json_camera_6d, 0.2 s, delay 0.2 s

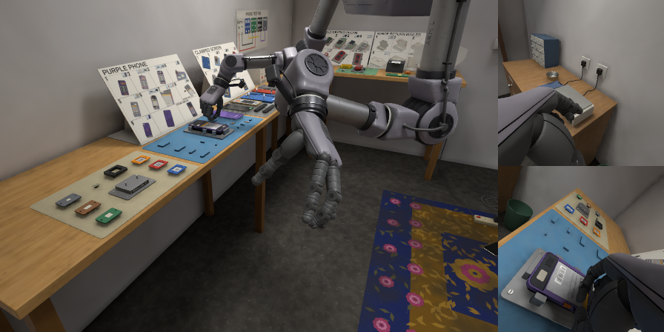R -150 -191 1234, -9 86 51, -60 36 -72, 0, tips 15 37 109, 22 56 110, 5 44 74, -11 40 66, -27 37 59. L 51 45 444, -54 84 3, -61 -42 67, 96, tips 15 12 123, 26 -105 124, 5 -106 125, -16 -106 122, -40 -102 103. Base. Camera 457, -1 -88 -48
{"right": {"position": [-0.150, -0.191, 1.234], "rotation": [0.798, 0.365, -0.481, -0.597, 0.361, -0.716], "gripper": 0.000, "thumb": [0.015, 0.037, 0.109], "index": [0.022, 0.056, 0.110], "middle": [0.005, 0.044, 0.074], "ring": [-0.011, 0.040, 0.066], "little": [-0.027, 0.037, 0.059]}, "left": {"position": [0.051, 0.045, 0.444], "rotation": [-0.576, -0.348, -0.740, -0.611, -0.419, 0.672], "gripper": 0.096, "thumb": [0.015, 0.012, 0.123], "index": [0.026, -0.105, 0.124], "middle": [0.005, -0.106, 0.125], "ring": [-0.016, -0.106, 0.122], "little": [-0.040, -0.102, 0.103]}, "base": [0.000, 0.000, 0.000]}

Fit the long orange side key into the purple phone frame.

{"right": {"position": [-0.124, -0.213, 1.242], "rotation": [0.832, 0.406, -0.379, -0.527, 0.362, -0.769], "gripper": 0.000, "thumb": [0.015, 0.036, 0.109], "index": [0.021, 0.057, 0.110], "middle": [0.005, 0.043, 0.074], "ring": [-0.011, 0.040, 0.065], "little": [-0.027, 0.038, 0.059]}, "left": {"position": [0.051, 0.045, 0.444], "rotation": [-0.576, -0.348, -0.740, -0.611, -0.419, 0.672], "gripper": 0.096, "thumb": [0.015, 0.012, 0.123], "index": [0.026, -0.105, 0.124], "middle": [0.005, -0.106, 0.125], "ring": [-0.016, -0.106, 0.122], "little": [-0.040, -0.102, 0.103]}, "base": [0.000, 0.000, 0.000]}
